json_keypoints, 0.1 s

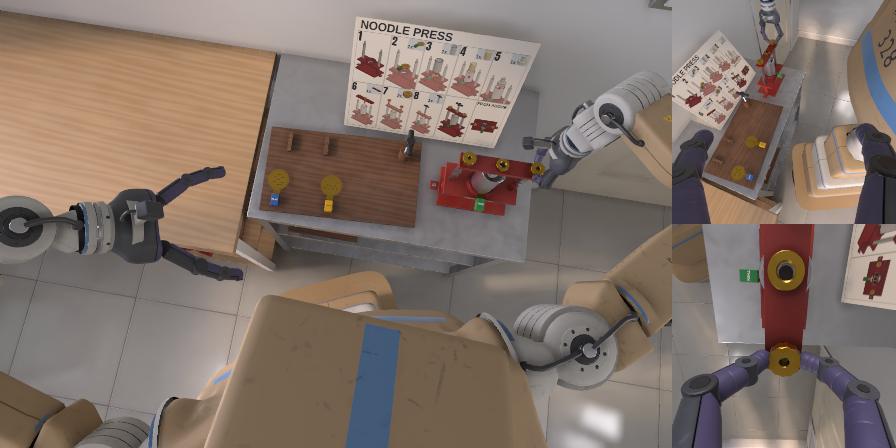R 314 -527 1014, 0 0 -100, 91 -42 0, 22, tips 0 -19 145, 0 20 146. L 289 96 1330, -3 -77 -64, -100 5 -1, 126, tips 0 75 146, 0 -74 147. Base. Camera 134 -27 1921, 19 -4 -98, -25 -97 0
{"right": {"points": [314.4, -526.6, 1133.7, 295.1, -518.0, 1013.7, 333.6, -535.8, 1013.7], "thumb": [0.0, -19.4, 145.1], "index": [0.0, 19.6, 145.7]}, "left": {"points": [292.2, 187.9, 1407.4, 215.9, 99.4, 1329.5, 361.8, 92.4, 1331.3], "thumb": [0.0, 74.6, 146.0], "index": [0.0, -74.1, 146.5]}, "base": [0.0, 0.0, 0.000]}

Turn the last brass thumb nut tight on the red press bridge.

{"right": {"points": [314.9, -526.7, 1134.0, 302.5, -520.8, 1014.0, 327.2, -532.9, 1014.0], "thumb": [0.0, 6.1, 133.0], "index": [0.0, -18.3, 125.6]}, "left": {"points": [292.2, 188.0, 1407.3, 215.8, 99.4, 1329.5, 361.7, 92.5, 1331.4]}}
